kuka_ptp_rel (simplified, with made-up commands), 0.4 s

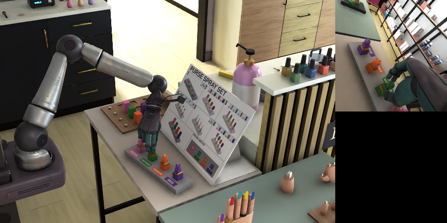R joints -32 44 -54 89 -3 79 115, 475 -138 84, -4 -7 -100, -66 -75 8, 27, tips 14 26 124, 23 68 125, 6 69 125, -10 40 61, -22 40 56. Torso joints 557. Base. Camera -84 -1344 1033, 39 76 -51, 89 -45 1

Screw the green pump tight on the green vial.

PTP_REL {A1 -5.31, A2 -16.06, A3 0.69, A4 18.02, A5 -18.66, A6 -30.99, A7 -24.58}
GRIP(27.2)
SET_middle({middle_x 1.0, middle_y -0.6, middle_z 0.0})
SET_ring({ring_x 0.1, ring_y -0.1, ring_z 1.2})
SET_little({little_x 0.3, little_y -0.2, little_z 1.8})
